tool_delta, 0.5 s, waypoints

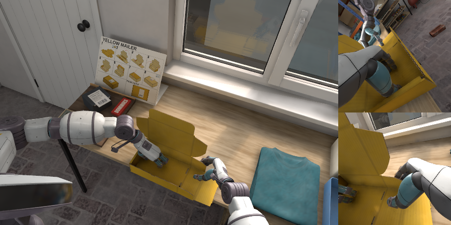R 176 1094 621, -64 71 31, 44 1 90, 56, tips 21 20 154, 30 96 155, 6 96 155. L -45 1110 677, 12 98 18, -89 2 46, 56, tips 21 -20 153, 30 -96 154, 6 -97 154. Base. Camera 1895, 2 75 67, 100 -3 0

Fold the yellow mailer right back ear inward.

R543443536486500513500t500500500i500499500m500499500 L503501510499500500506t501503500i501494501m500500500 B500500500
